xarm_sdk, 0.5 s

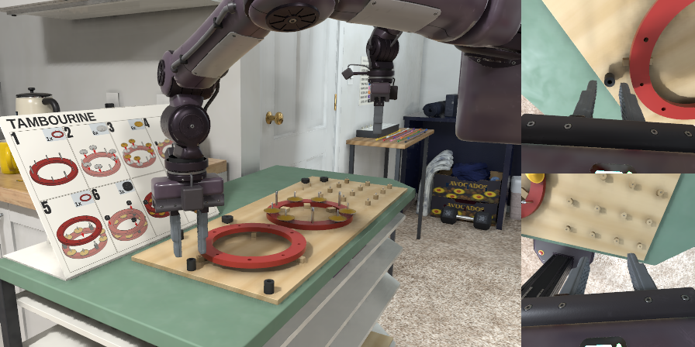R 379 -288 195, 0 0 -100, 32 -95 0, 51. L 492 355 51, 0 0 -100, -61 -79 0, 30. Base. Camera 24 887 334, 51 -83 -22, -85 -52 0
right.set_servo_cartesian([378.9, -288.0, 195.4, -179.9, -0.2, 18.7])
right.set_gripper_position(394)
left.set_servo_cartesian([492.2, 355.2, 51.2, 179.9, 0.1, -37.7])
left.set_gripper_position(232)
base.move(0.0, 0.0, 0.0)

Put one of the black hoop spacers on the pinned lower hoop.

right.set_servo_cartesian([378.6, -288.1, 195.5, -179.9, -0.3, 18.7])
left.set_servo_cartesian([493.0, 353.8, 49.7, 180.2, -0.2, -58.4])
